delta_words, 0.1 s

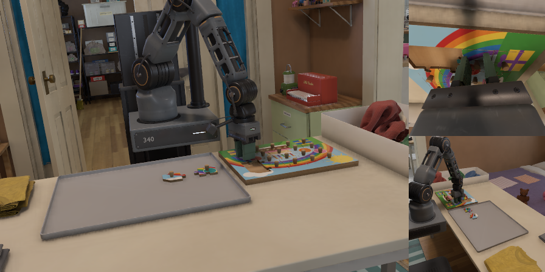R 89 392 1200, 0 100 0, -47 0 88, 27. Base. Camera 424, -2 26 96, 100 9 0

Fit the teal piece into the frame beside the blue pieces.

R left 16 up 27 near 8 cw 7 B500500500
